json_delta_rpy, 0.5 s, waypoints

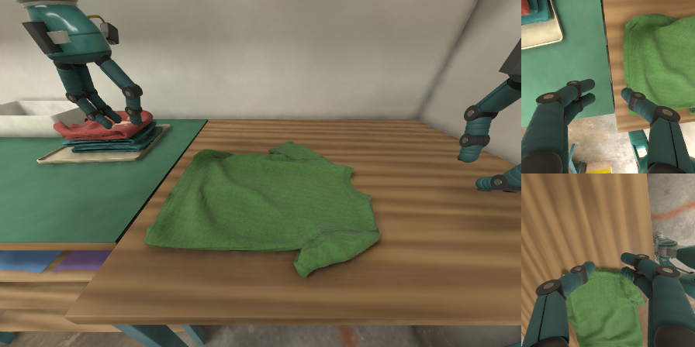R 373 -272 145, 8 -12 -99, -97 21 -11, 36, tips 0 -27 145, 12 26 146, -12 26 147. L 514 256 157, 9 -8 -99, -18 -98 6, 37, tips 0 28 146, 12 -27 147, -12 -26 147. Base. Head 0 36. Camera 196 0 258, 81 0 -58, 0 -100 0

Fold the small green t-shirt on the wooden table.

{"right": {"position": {"x": -13.2, "y": 54.6, "z": -15.7}, "rotation": {"roll": 2.7, "pitch": 0.4, "yaw": 5.5}, "thumb": {"thumb_x": 0.0, "thumb_y": -0.6, "thumb_z": -0.2}, "index": {"index_x": 0.0, "index_y": 0.3, "index_z": 0.5}, "middle": {"middle_x": 0.0, "middle_y": 0.4, "middle_z": -0.2}}, "left": {"position": {"x": -50.4, "y": -32.4, "z": -5.5}, "rotation": {"roll": 0.0, "pitch": 3.7, "yaw": 35.1}, "thumb": {"thumb_x": 0.0, "thumb_y": 0.5, "thumb_z": 0.2}, "index": {"index_x": 0.0, "index_y": 0.1, "index_z": 0.1}, "middle": {"middle_x": 0.0, "middle_y": 0.4, "middle_z": -0.1}}, "base": {"forward": -0.1, "left": 0.0, "turn_left": 0.0}, "head": {"pan": 0.1, "tilt": -0.1}}
